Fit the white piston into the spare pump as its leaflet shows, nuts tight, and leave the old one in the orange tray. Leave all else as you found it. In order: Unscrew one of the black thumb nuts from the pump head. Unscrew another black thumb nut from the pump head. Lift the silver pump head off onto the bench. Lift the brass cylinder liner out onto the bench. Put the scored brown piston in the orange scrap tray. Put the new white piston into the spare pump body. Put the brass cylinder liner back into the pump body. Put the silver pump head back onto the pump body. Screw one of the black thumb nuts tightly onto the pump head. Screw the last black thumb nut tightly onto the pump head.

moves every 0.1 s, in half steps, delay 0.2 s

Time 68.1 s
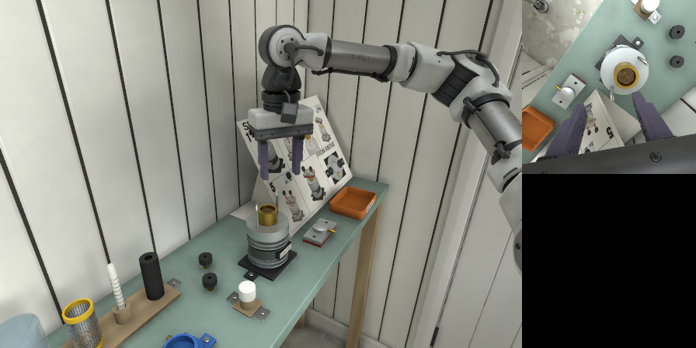C523 R507566385501600500405501470055e594524402

hold
hold
hold
R500524502
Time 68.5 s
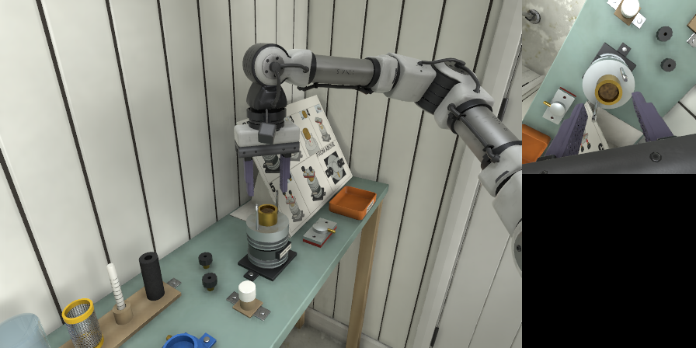C523 R502572382500600500402500478055e589527403

R501550504
R501558504
R500552500
R500542500
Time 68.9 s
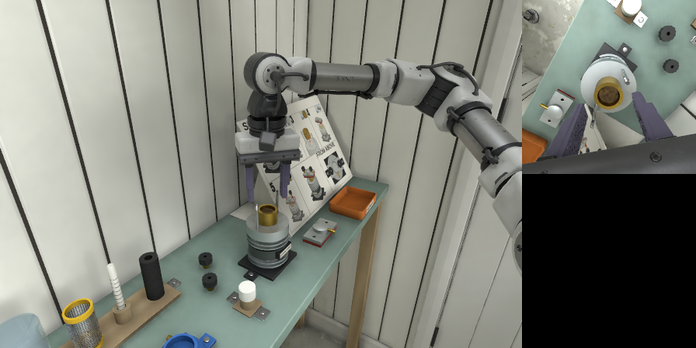C523 R502577382500600500403500478055e589529404

R500530500
R500516500
hold
hold
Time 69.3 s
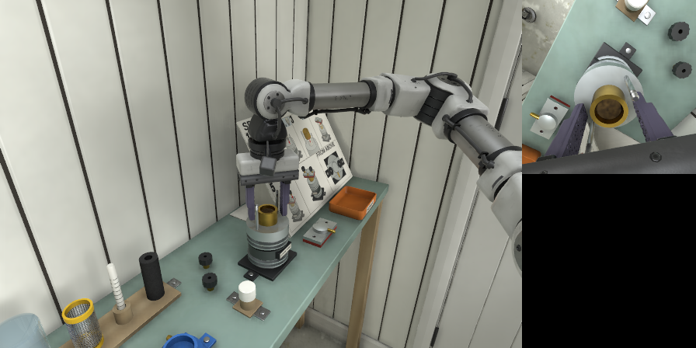C523 R502587382500600500403500478055e589533406

R500498500500500500476
hold
R500500500
hold
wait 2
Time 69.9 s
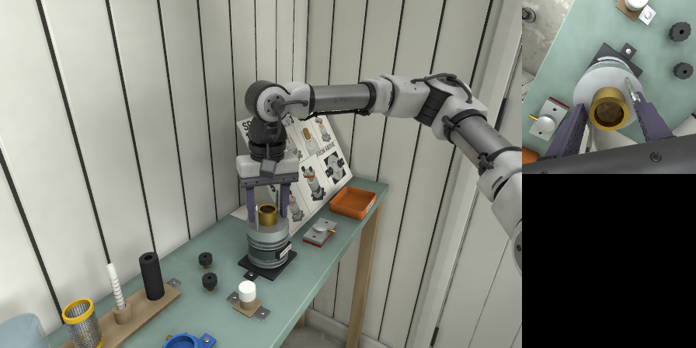C523 R502587382500600500403500478048e589534406

R500498500
R500486500
R500472500
R500460500
